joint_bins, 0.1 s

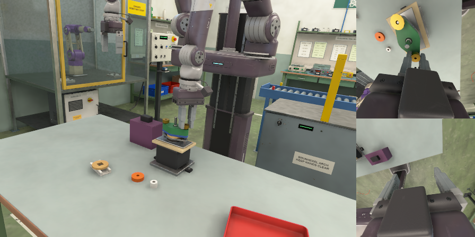R joints 36 9 19 114 -1 38 -36, 325 -383 370, 0 -1 -100, 0 -100 1, 94. L joints -13 36 33 101 -1 9 -104, 390 111 169, 1 0 -100, -88 47 0, 23. Torso joints 879. Base. Camera 1004 556 438, -75 -59 -31, -63 77 7

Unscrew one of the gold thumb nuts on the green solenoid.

128 128 128 128 128 128 128 255 128 128 128 129 127 126 168 35 128 128 128 128
